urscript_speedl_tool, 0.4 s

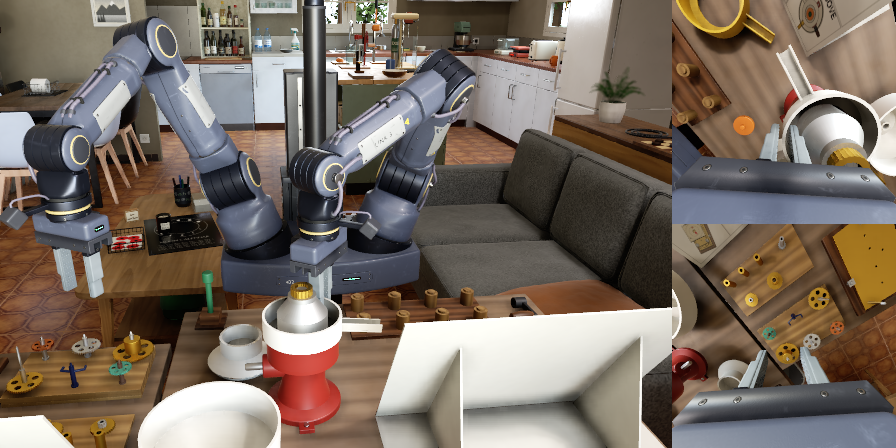R -405 412 792, 0 100 0, -92 0 39, 46. L -23 452 816, 2 100 0, -45 1 -89, 14. Base. Camera 614, 0 36 93, 100 0 0

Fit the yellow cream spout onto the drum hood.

speedl(in_tool([0.000, 0.000, 0.000, 0.00, 0.00, 0.00]), a=5) # right
rq_move(148) # right
speedl(in_tool([0.056, -0.025, -0.119, 0.01, -0.01, -0.06]), a=5) # left
rq_move(195) # left
set_base([0.000, 0.000, 0.000])
